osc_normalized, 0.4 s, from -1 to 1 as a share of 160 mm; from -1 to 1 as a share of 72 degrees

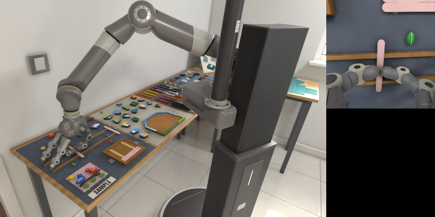R 264 617 813, -2 6 -100, -42 90 6, 4, tips 0 -15 158, 30 121 160, 0 12 160, -30 124 157. Base. Camera -552 644 1414, 78 -43 -45, -46 -88 4

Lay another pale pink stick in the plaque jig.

[0.001, 0.001, 0.017, 0.000, 0.000, 0.000, 0.98, 0.000, -0.017, -0.002, 0.000, -0.020, 0.015, 0.000, 0.008, -0.004, 0.000, -0.024, 0.016, 0.000, 0.000, 0.000]
